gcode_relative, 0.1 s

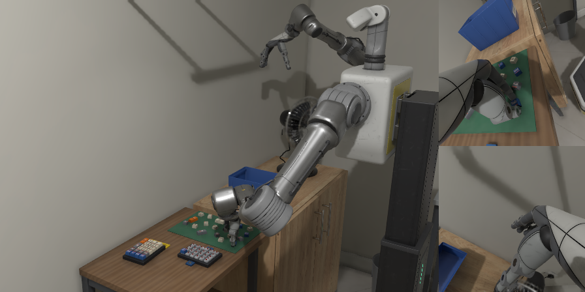R 535 -256 1382, 0 0 -100, 100 -6 0, 104, tips 9 -10 133, 25 112 135, 7 113 135, -11 113 131. L 417 246 819, 0 0 -100, -37 93 0, 4, tips 16 -36 134, 17 -66 135, 7 -47 80, -11 -43 71. Base. Camera -365 1536 1647, 52 -80 -30, -83 -55 1

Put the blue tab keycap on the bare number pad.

T2 G91 G1 X0.0 Y0.0 Z0.0 A0.0 B0.0 C0.0 S2.4
T2 M100 (thumb) 0.1 -5.4 -0.8
T2 M100 (index) 0.7 4.4 -0.8
T2 M100 (middle) 0.1 0.0 -1.1
